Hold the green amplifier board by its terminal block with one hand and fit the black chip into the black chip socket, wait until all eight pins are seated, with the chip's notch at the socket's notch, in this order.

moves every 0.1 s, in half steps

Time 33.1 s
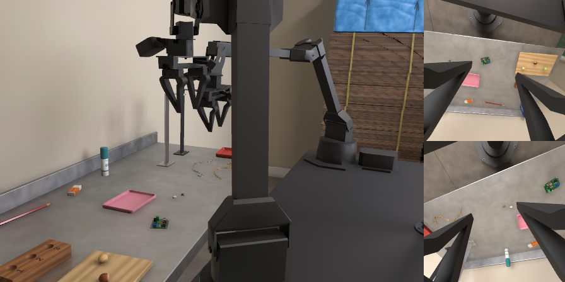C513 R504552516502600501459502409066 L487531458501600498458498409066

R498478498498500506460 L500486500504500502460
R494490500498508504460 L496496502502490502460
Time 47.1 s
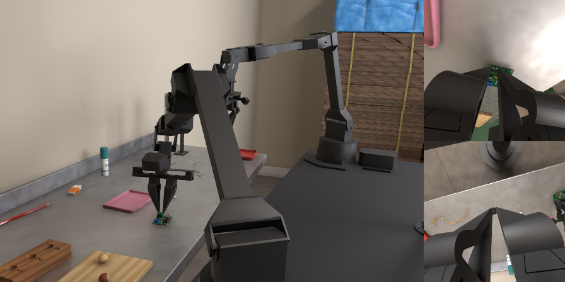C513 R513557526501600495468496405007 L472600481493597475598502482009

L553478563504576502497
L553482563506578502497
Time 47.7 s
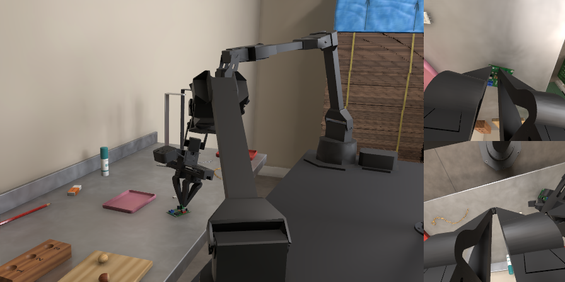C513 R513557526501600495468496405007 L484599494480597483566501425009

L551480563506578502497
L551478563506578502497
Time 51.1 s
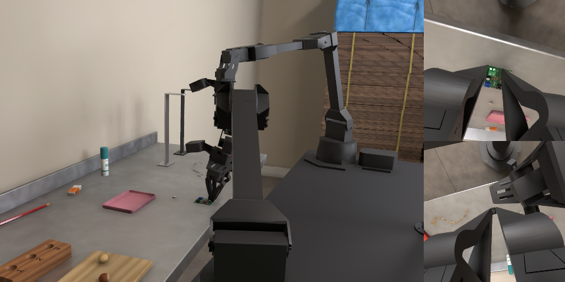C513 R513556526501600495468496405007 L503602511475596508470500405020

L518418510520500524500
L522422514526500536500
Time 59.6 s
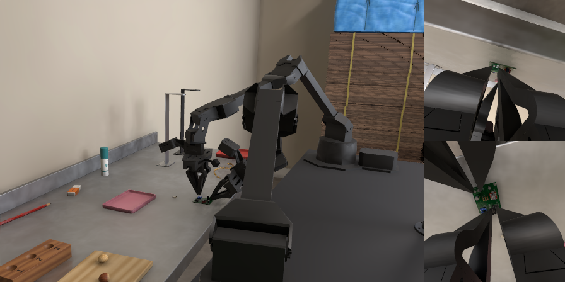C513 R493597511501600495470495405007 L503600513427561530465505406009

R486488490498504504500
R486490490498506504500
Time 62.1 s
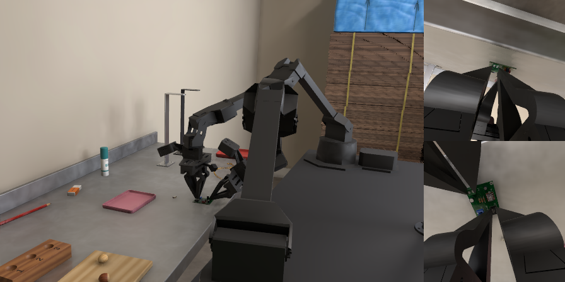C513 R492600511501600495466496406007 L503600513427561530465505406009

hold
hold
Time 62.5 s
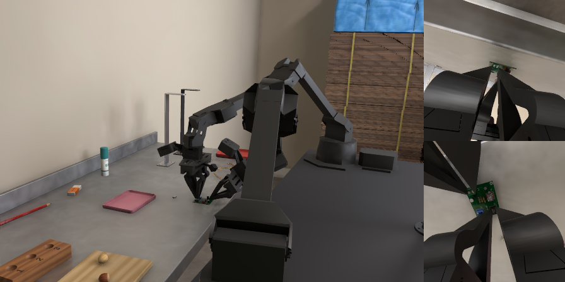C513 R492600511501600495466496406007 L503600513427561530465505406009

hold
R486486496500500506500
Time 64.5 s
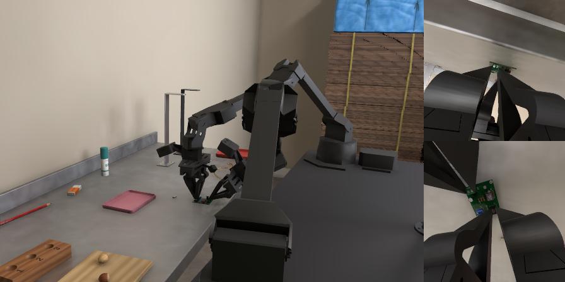C513 R492601511501600497467498406007 L502600513427561531466506406009

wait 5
R494494498498500502500
R498504500500500500500
R504514504500500498500
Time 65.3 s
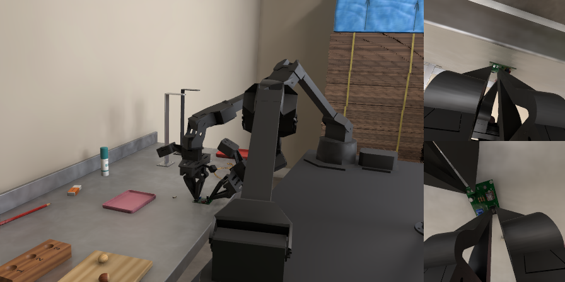C513 R492601511501600497467498406007 L502600513427561531466506406009

R508524506502500496500
R514532508504500494500
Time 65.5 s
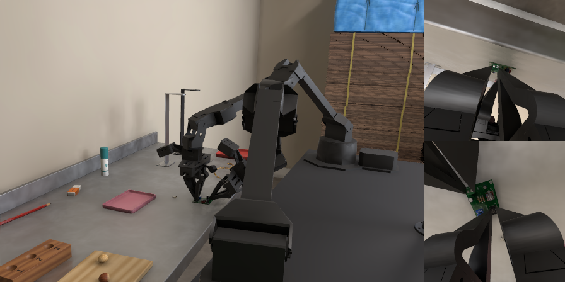C513 R492601511501600497467498406007 L502600513427561531466506406009

R518540510504500492500
R520540510
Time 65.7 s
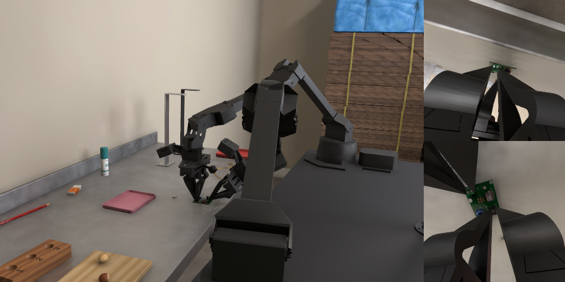C513 R492601511501600497467498406007 L502600513427561531466506406009

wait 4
R518536510
R514524506504500494500
R506506504502500498500
R500490500500500500500
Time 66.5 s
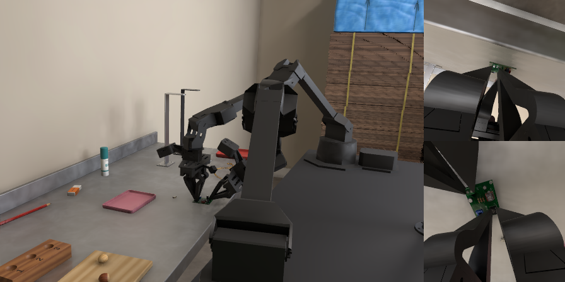C513 R492601511500600497467497406007 L502600513427561531466506406009

R494474498498500504500
R494472496
hold
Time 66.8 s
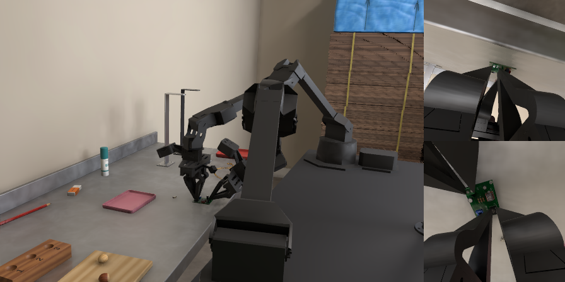C513 R492601511501600497467497406007 L502600513427561531465506406009

hold
R492472496498500504509 L500484506504500500511
R490472496498500506500
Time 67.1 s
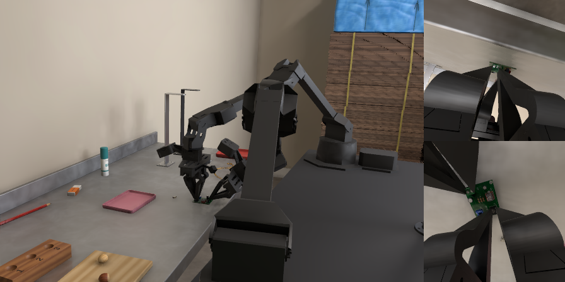C513 R492601511501600497467497406012 L502600513427561531465506406014

hold
R486468494 L502480506
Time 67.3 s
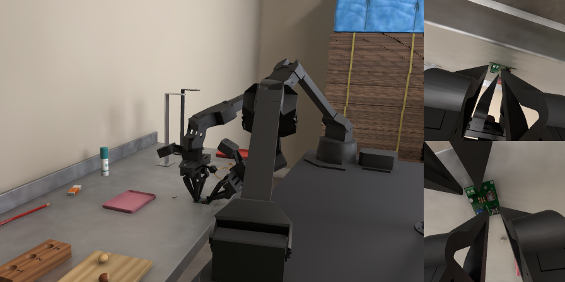C513 R492601511501600497467498406016 L502600513427561531465506406020

R482446494494500508500 L510462504
R476424496494500510500 L522440500506500500500
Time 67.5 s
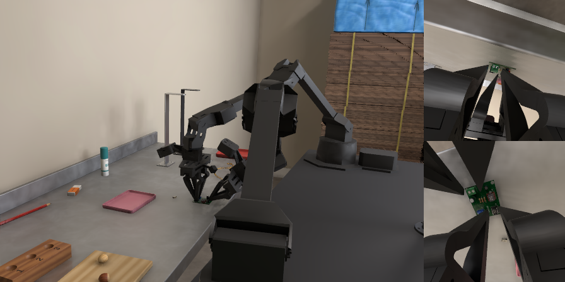C513 R492601511502600498467498406016 L502600513427561530466506406020

R464414502494498510500 L536418494
R448408507496498508500 L548394495
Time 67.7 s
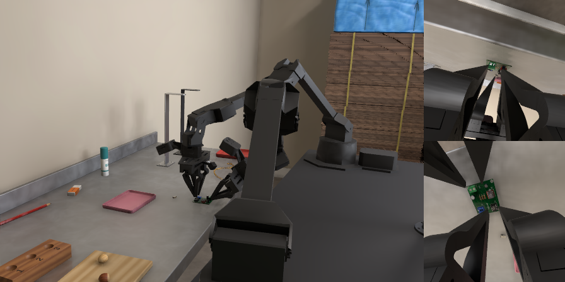C513 R491598511501600497468498405016 L504598511426561529466505406020

R438404513 L554382497
R434408517496500506500 L552384495
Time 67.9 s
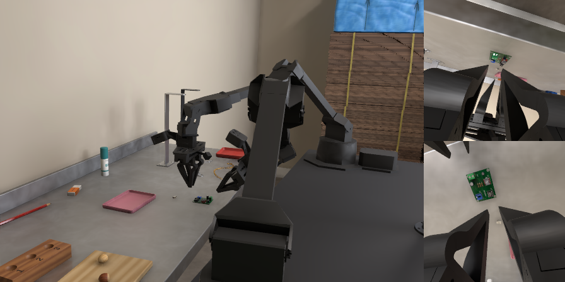C513 R487591512500600497468497405016 L508592510427561530466505406020

R440424517 L544388498510502498500
R446432513 L538392504512502496500
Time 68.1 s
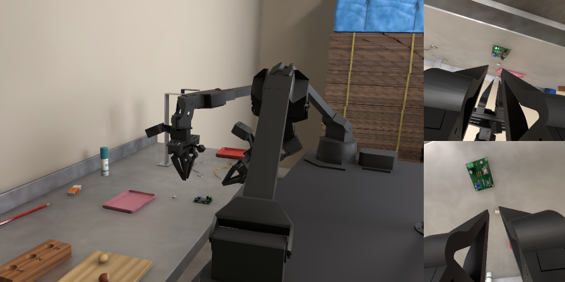C513 R483587514501600497468497405016 L511586510427561530466506406020

R456440510 L530404506
R464450508496498506500 L524416508
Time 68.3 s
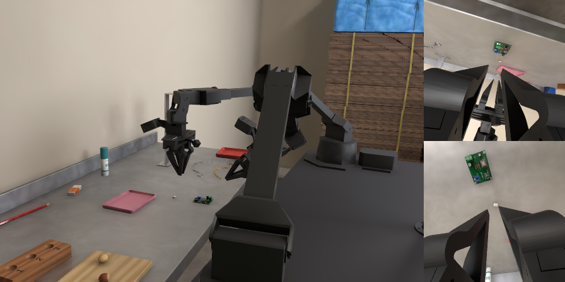C513 R481584514501600497468497405016 L513584509427561531465506406020

L518428510512500498500
hold
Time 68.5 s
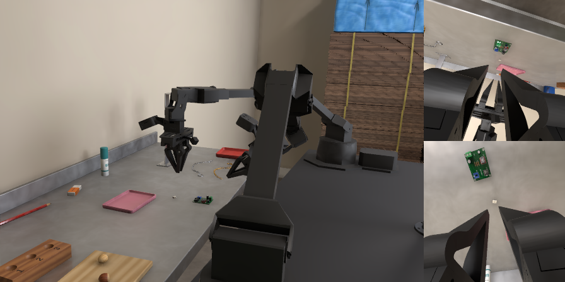C513 R479582515501600496469497405016 L514582509427561530466506406020

hold
hold
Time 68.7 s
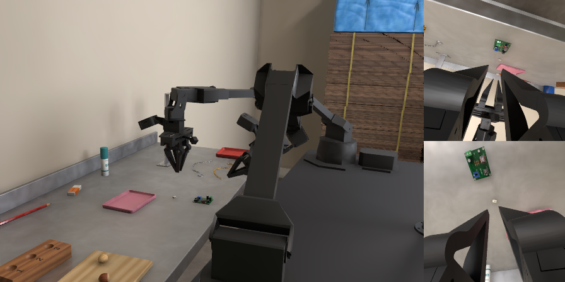C513 R479582515501600496469497405016 L514582509427561530466506406020

hold
hold
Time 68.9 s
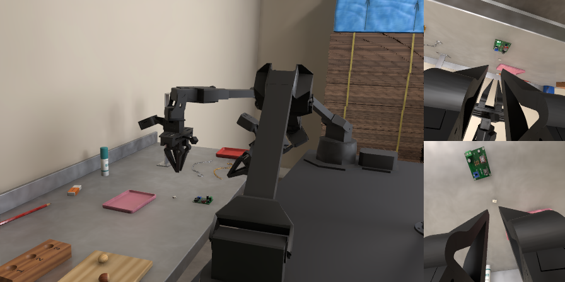C513 R479582515501600496469497405016 L514581509427561530466506406020

hold
hold
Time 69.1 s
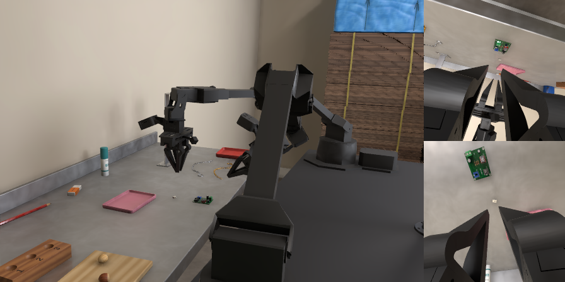C513 R479582515501600496469497405016 L514581509427561530466506406020

hold
hold
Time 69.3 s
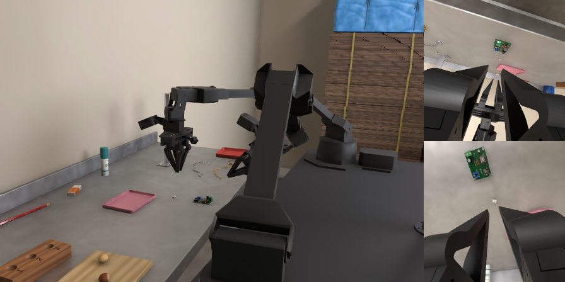C513 R479582515501600496469497405016 L514581509427561530466506406020

hold
hold
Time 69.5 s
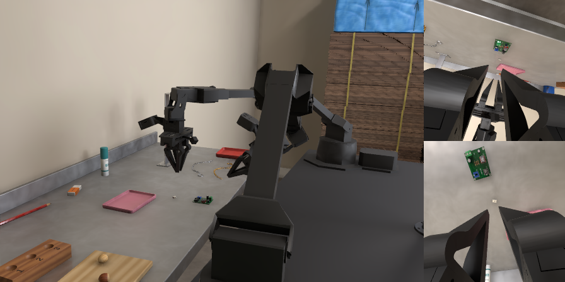C513 R479582515501600496469497405016 L514581509427561530466506406020

hold
hold
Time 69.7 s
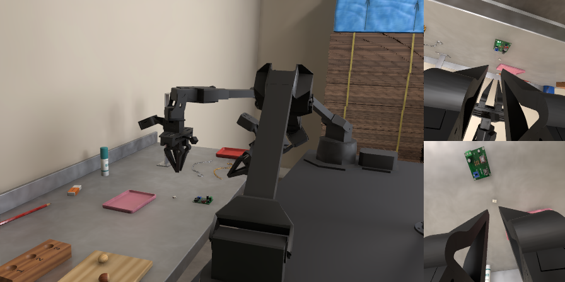C513 R479582515501600496469497405016 L514581509427561530466506406020

hold
hold
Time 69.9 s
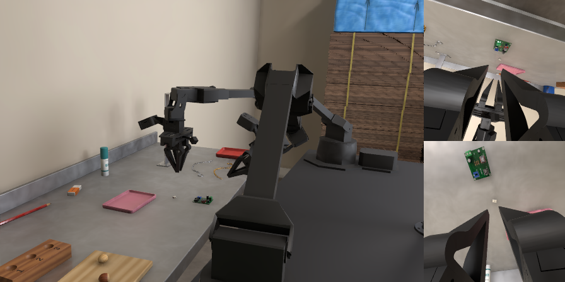C513 R479582515501600496469497405016 L514581509427561530466506406020

done
